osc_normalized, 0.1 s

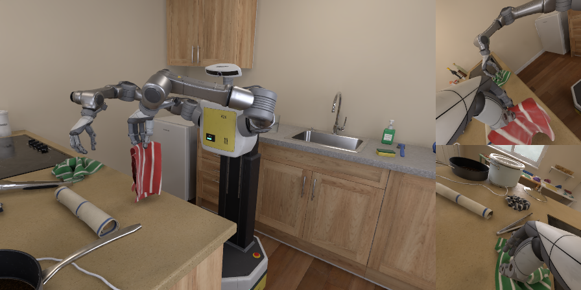R 674 -313 1033, -17 21 -96, 99 0 -17, 24, tips 15 30 134, 25 70 136, 7 71 136, -11 71 131. L 654 62 1128, 0 -1 -100, 8 100 -1, 0, tips 18 -45 133, 25 -60 136, 7 -59 135, -11 -54 131. Base. Camera 1208 812 1400, -77 -58 -28, -61 79 4

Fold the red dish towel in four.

[0.000, 0.000, 0.000, 0.000, 0.000, 0.000, 0.53, 0.000, 0.000, 0.000, 0.000, 0.000, 0.000, 0.000, 0.000, 0.000, 0.000, 0.000, 0.000, 0.008, 0.040, 0.004, 0.000, 0.000, 0.000, 1.00, 0.000, 0.000, 0.000, 0.000, 0.000, 0.000, 0.000, 0.000, 0.000, 0.000, 0.000, 0.000, -0.013, -0.042, 0.000]
